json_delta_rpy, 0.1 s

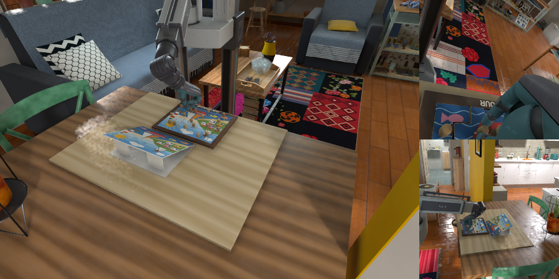R 453 208 46, 1 -3 -100, -80 61 -3, 0, tips 15 39 122, 18 62 122, 6 37 87, -9 31 78, -19 32 70. Base. Camera 1255 635 596, -72 -30 -63, -39 92 0

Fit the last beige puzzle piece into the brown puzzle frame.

{"arm": {"position": {"x": -0.3, "y": -0.3, "z": -0.9}, "grip": 0.01}}
